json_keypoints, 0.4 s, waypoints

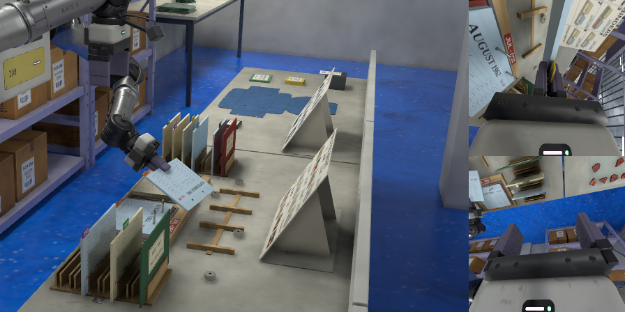R 420 -280 540, 0 0 -100, 0 -100 0, 94. L 393 197 166, 85 -13 -50, 51 0 86, 6. Base. Camera 922 -1574 862, -17 93 -33, 98 20 6
{"right": {"points": [419.8, -280.0, 660.2, 419.9, -222.9, 540.2, 419.8, -336.9, 540.1]}, "left": {"points": [290.9, 212.9, 227.0, 399.8, 196.8, 177.5, 386.7, 197.0, 155.4]}, "base": [0.0, 0.0, 0.000]}

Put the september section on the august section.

{"right": {"points": [419.5, -279.9, 660.1, 419.6, -222.9, 540.1, 419.5, -336.9, 540.1]}, "left": {"points": [161.0, 134.0, 129.7, 281.3, 135.9, 123.9, 278.7, 135.8, 104.1]}, "base": [0.0, 0.1, 0.000]}
